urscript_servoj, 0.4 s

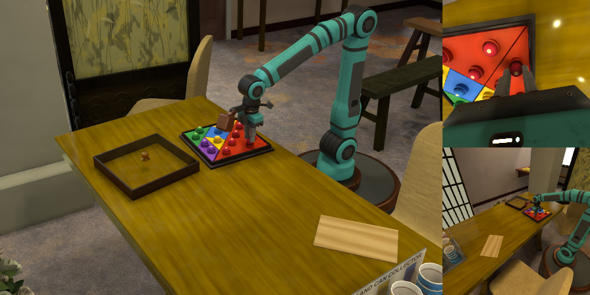R joints 8 -6 120 0 66 -5, 558 -75 67, 0 -1 -100, 6 100 -1, 25. Base. Camera 1700 1205 1041, -53 -68 -51, -79 61 0
servoj([0.1467, -0.1054, 2.1002, -0.0056, 1.1434, -0.0888])
rq_move(197)
set_base([0.000, 0.000, 0.0000])

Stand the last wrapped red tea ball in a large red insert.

servoj([0.1421, -0.0950, 2.1224, -0.0150, 1.1101, -0.0803])
rq_move(202)
